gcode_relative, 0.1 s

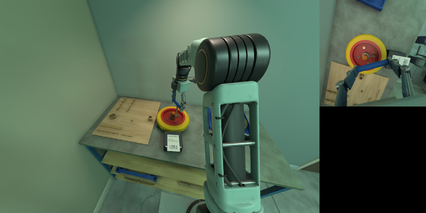R 556 139 1145, 1 0 -100, -84 -54 -1, 98. Base. Camera 3 151 1593, 74 14 -65, 19 -98 0

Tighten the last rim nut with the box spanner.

G91 G1 X5.8 Y3.4 Z8.2 A-0.3 B-0.1 C10.3 S89.4
